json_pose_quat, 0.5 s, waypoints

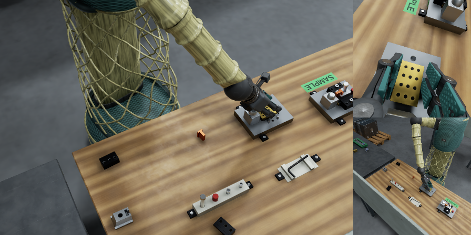R 802 101 62, 13 64 -76, 98 -18 1, 43. Base. Camera 1290 -682 1123, -48 38 -79, 62 79 0
{"arm": {"position": [0.802, 0.101, 0.062], "rotation": [0.218, -0.720, -0.601, -0.270], "gripper": 0.043}, "base": [0.000, 0.000, 0.000]}

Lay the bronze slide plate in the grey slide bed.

{"arm": {"position": [0.802, 0.103, 0.058], "rotation": [0.222, -0.720, -0.603, -0.265], "gripper": 0.034}}
